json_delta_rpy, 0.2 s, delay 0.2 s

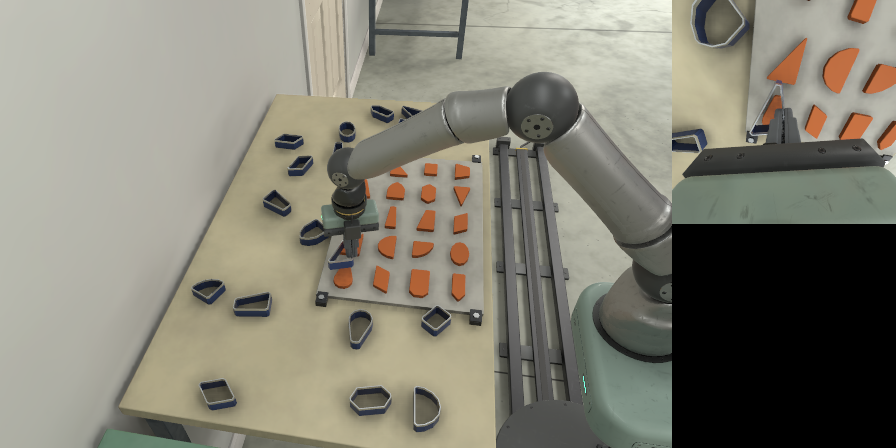R 604 -95 68, 0 0 -100, -95 -30 0, 1. Base. Camera 449 691 915, 17 -70 -69, -98 -18 -5

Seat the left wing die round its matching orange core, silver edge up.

{"arm": {"position": {"x": -4.1, "y": -20.5, "z": -5.0}, "rotation": {"roll": 0.0, "pitch": 0.0, "yaw": -6.1}, "grip": 0.00}}
